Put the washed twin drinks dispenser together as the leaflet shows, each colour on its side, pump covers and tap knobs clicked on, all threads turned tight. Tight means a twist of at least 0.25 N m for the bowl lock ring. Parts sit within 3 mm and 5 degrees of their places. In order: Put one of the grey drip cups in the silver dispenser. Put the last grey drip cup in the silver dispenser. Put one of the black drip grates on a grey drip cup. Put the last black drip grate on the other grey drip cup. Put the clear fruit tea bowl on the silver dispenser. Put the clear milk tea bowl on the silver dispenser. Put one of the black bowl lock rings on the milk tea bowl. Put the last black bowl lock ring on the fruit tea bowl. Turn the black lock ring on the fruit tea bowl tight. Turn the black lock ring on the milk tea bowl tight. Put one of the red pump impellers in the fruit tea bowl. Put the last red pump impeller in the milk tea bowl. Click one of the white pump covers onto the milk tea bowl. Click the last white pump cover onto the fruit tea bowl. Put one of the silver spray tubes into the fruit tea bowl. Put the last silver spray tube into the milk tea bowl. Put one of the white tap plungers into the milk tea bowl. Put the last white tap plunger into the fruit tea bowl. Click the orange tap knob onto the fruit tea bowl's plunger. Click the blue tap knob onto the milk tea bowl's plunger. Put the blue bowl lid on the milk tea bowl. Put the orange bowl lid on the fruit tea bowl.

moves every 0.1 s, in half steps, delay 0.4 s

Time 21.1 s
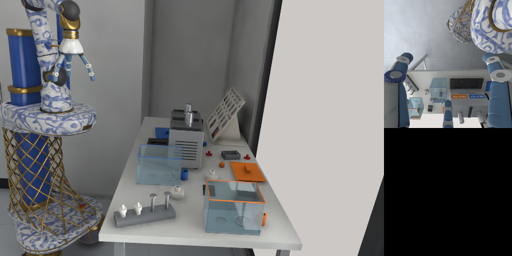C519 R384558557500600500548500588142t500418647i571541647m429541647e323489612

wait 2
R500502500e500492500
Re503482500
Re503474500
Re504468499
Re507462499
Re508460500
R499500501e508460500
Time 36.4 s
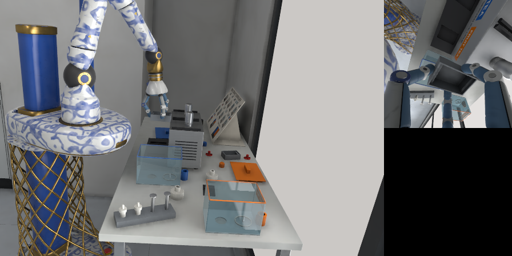C519 R468595572513599499599487499060t500462646i533519646m466519646e419471542

R501588591
R507590588503498500500
R513588585
R514580575
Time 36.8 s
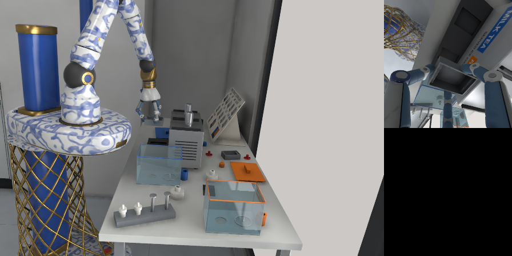C519 R462610592512599498599488501060t500463646i533519646m467519646e428481563

R516570565
R515554550
R511536534501498499500
R508520520
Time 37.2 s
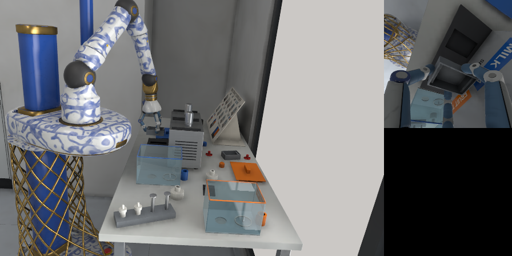C519 R463629611512599499599489502060t500463646i533519646m467519646e435497582

R506510509
hold
hold
hold
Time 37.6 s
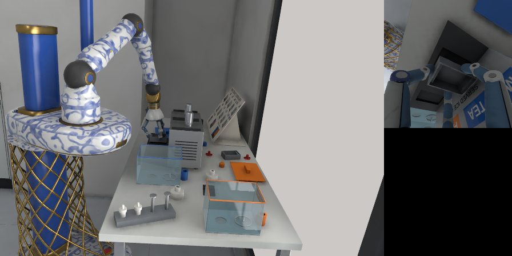C519 R466639620512599499599488502060t500463646i533519646m467519646e437507588

Ri483494495
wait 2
R501502501
R500504503496500499500
R499508504493502498500
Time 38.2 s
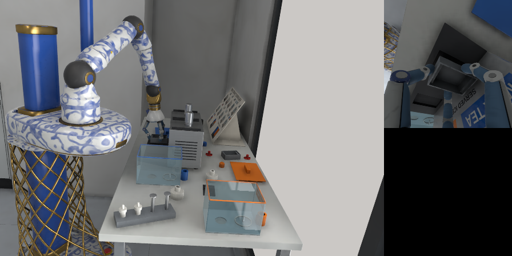C519 R466640621512599499599488502060t500463646i533519646m466519646e437507589

R497510506492502497500
R497510506493500496500
R497508503
R500506503496500499500
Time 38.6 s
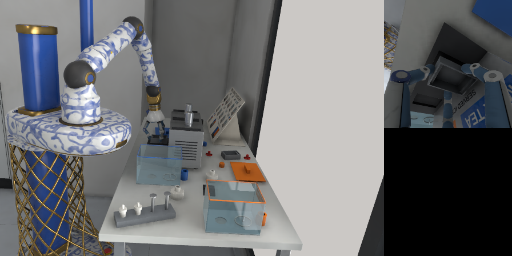C519 R466641621513599497599487502060t500463646i533519646m466519646e436509590

R500508503494500497500m518493495
R499510501
R499506501499500499500
R500504500
